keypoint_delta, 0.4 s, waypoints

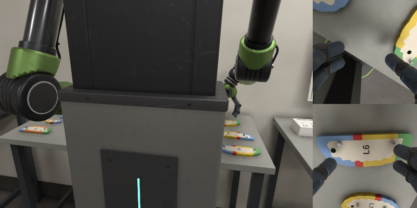R 334 397 1032, 4 100 1, 100 -4 5, 74, tips 0 -46 146, 12 44 147, -12 45 147. L -36 400 786, 0 100 0, 95 0 33, 53, tips 0 36 145, 12 -34 146, -12 -34 147. Base. Camera 452, 0 32 95, 100 0 0

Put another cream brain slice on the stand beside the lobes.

R501500509523502445471496581t500498500i500504500m500504500 L500500500504500501495500498t500500500i500500500m500500500 B500500500
